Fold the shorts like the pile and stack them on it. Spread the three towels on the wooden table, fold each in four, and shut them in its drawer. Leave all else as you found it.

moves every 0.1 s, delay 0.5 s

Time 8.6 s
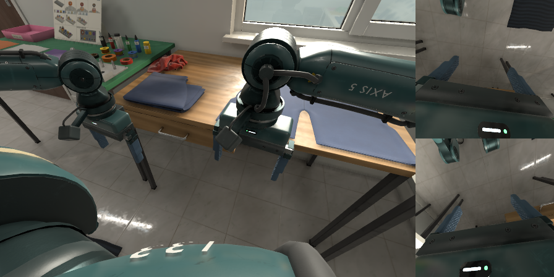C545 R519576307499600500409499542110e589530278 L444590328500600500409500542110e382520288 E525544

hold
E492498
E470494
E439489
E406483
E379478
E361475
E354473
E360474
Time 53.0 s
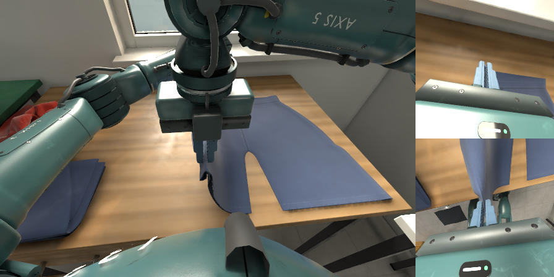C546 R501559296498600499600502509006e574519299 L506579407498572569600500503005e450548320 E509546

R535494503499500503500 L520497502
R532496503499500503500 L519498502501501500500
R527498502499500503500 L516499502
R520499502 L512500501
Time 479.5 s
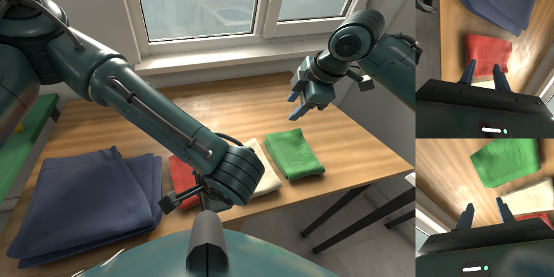C546 R558575350493593535490534407050e613554286 L493596307474586543479451585039e447518309 E500546

L479487511495505498504
L476488511495505498500
L473489511496505498500
L471490511496505498500
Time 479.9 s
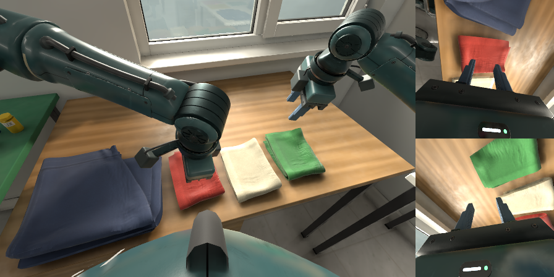C546 R558575350493593535490534407050e613554286 L489588313484594529480468593042e428515307 E500546

L469490511495505498504e466501480
L466491510495505498500
L467493510496505498500
L480496506497503499500
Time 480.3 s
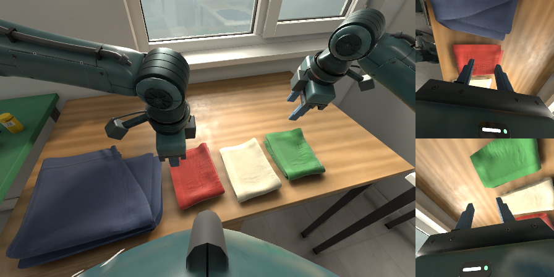C546 R558575350493593535490534407050e613554286 L479582317490597523486476596046e412515302 E500546

L494499502
hold
L500500500
hold
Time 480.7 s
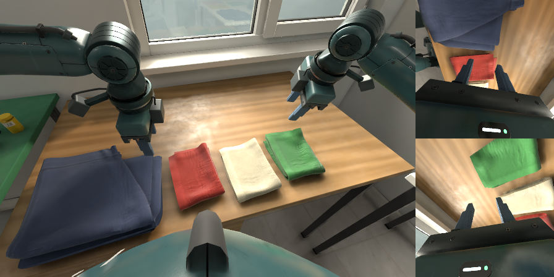C546 R558575350493593535490534407050e613554286 L465578322496599516494484598050e397517293 E500546

B495497502
B487492506
B477487511
B468482516
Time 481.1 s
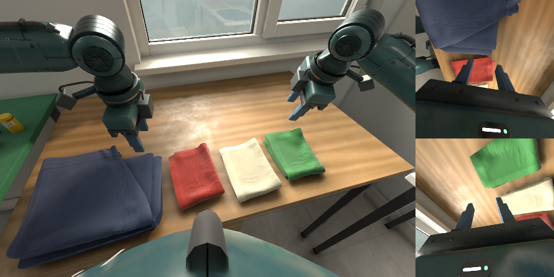C546 R558575350493593535490534407050e613554286 L461577323496599514495486599050e393518290 E500546

B461478519
B455474522
B450470524
B446468526
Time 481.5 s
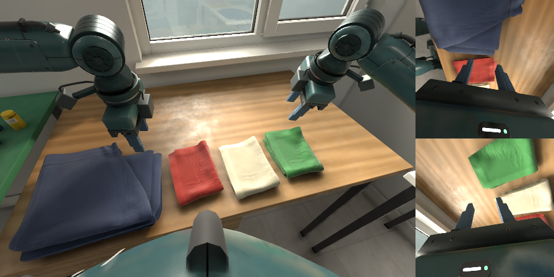C546 R558575350493594535490534407050e613554287 L461578323496599514495486599050e393518291 E500546

B444467528
B444467528
B445468527
B448469526
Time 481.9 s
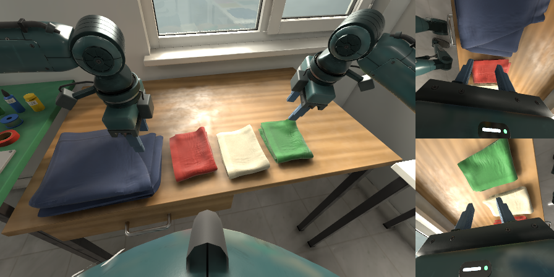C546 R558575350493594535490534407050e613554288 L462578323496599514495486599050e392518294 E500546

B452471524
B457475521
B464479518
B471484514
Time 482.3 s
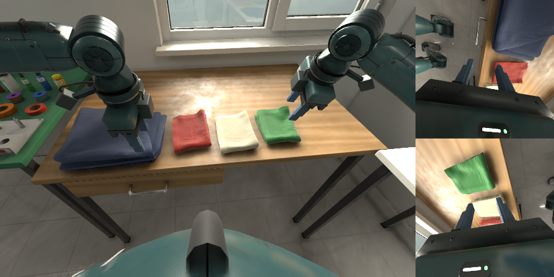C546 R558575350493593535490534407050e612554288 L461577323496599514495485599050e392518294 E500546

B480489510
B489494506
hold
hold
